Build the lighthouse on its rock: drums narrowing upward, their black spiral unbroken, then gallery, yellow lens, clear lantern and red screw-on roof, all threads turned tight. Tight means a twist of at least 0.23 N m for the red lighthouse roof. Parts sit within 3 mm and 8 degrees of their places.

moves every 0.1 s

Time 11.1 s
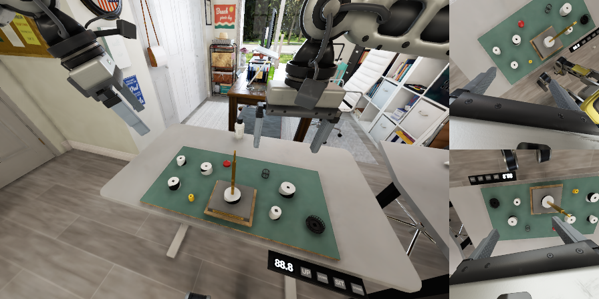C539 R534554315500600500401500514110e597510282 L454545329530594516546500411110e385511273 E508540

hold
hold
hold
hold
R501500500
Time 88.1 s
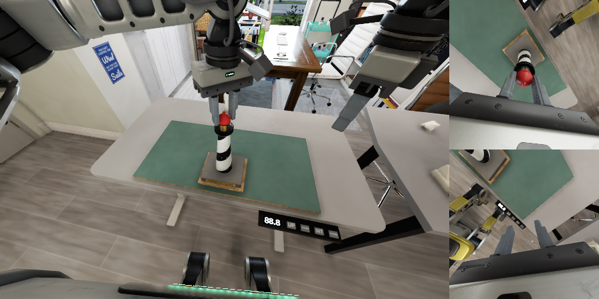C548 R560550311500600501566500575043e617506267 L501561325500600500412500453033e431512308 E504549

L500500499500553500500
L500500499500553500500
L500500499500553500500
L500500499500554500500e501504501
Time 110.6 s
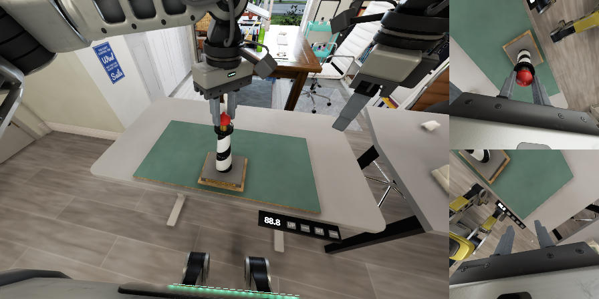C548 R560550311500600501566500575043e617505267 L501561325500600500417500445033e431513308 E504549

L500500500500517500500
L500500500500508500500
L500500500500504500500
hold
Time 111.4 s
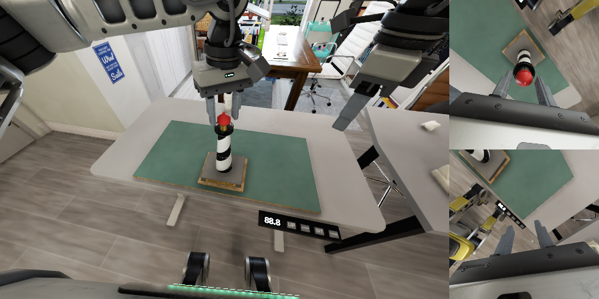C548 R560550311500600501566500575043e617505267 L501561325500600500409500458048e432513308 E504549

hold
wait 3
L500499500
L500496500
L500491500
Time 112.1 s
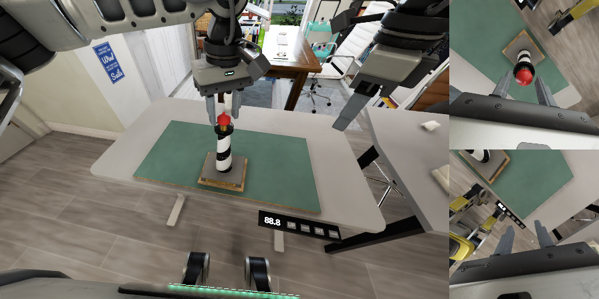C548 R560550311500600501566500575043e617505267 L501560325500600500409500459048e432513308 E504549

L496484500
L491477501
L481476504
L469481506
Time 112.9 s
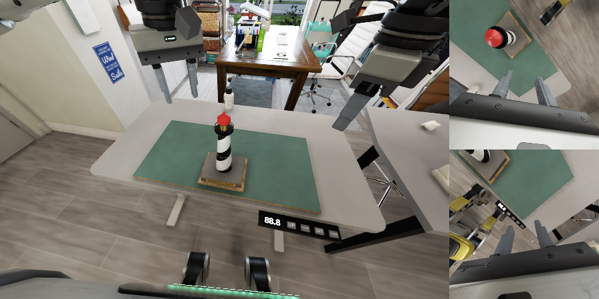C548 R560550311500600501566500575043e617506267 L475548330500600500409500459048e413511301 E504549

L461501507e473503485
L473501505
L485500503
hold
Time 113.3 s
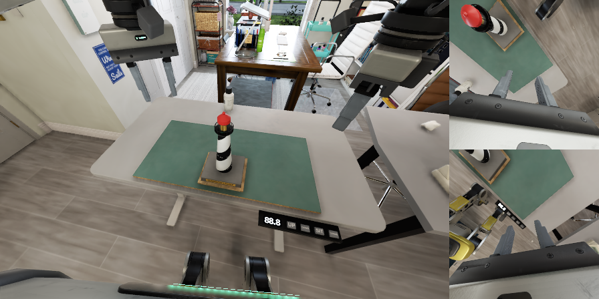C548 R560550311500600501566500575043e617505267 L465549331500600500409500459048e405513296 E504549

hold
hold
hold
hold
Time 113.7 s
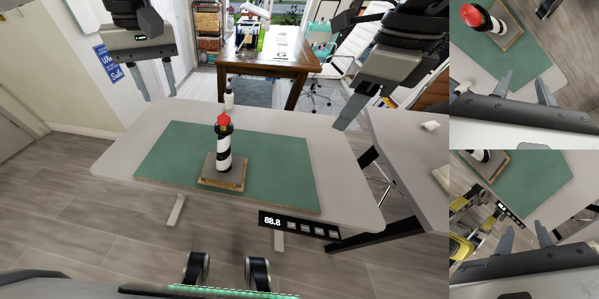C548 R560550311500600501566500575043e617505267 L465549331500600500409500459048e405513296 E504549

hold
hold
hold
hold
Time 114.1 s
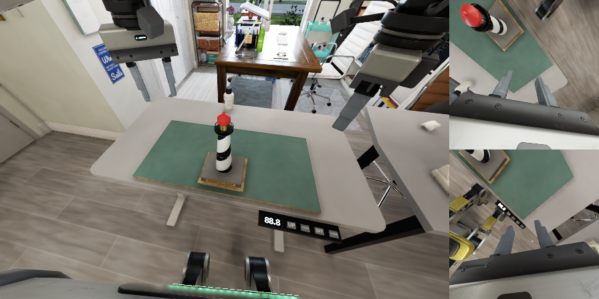C548 R560550311500600501566500575043e617505267 L465549331500600500409500459048e405513296 E504549

done
